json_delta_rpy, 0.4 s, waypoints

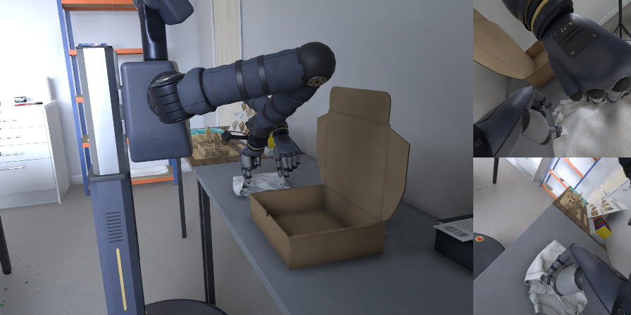R 313 -14 55, 1 0 -100, 1 100 0, 0, tips 15 40 123, 17 54 124, 7 45 63, -10 43 56, -22 42 51. L 435 -26 57, 0 0 -100, 1 100 0, 17, tips 15 -25 124, 15 -69 126, 6 -43 74, -10 -41 66, -21 -39 59. Base. Camera -38 -1119 433, 27 93 -25, 96 -28 -4

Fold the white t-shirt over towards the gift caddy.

{"right": {"position": {"x": 0.3, "y": 20.3, "z": 21.5}, "thumb": {"thumb_x": 4.1, "thumb_y": 30.9, "thumb_z": -16.1}, "index": {"index_x": 5.9, "index_y": -28.9, "index_z": -16.3}, "middle": {"middle_x": 0.0, "middle_y": 0.0, "middle_z": -0.2}, "ring": {"ring_x": -0.5, "ring_y": -0.5, "ring_z": 0.6}, "little": {"little_x": 0.4, "little_y": 0.0, "little_z": 0.0}}, "left": {"position": {"x": 3.8, "y": 8.0, "z": 9.6}, "rotation": {"roll": -0.1, "pitch": 0.5, "yaw": 0.0}, "grip": 0.18, "thumb": {"thumb_x": -0.1, "thumb_y": 0.1, "thumb_z": 0.0}, "index": {"index_x": -0.2, "index_y": -0.4, "index_z": 0.1}, "middle": {"middle_x": -0.2, "middle_y": 0.0, "middle_z": 0.0}, "ring": {"ring_x": 0.0, "ring_y": -0.1, "ring_z": 0.0}, "little": {"little_x": 0.3, "little_y": 0.1, "little_z": 0.1}}}
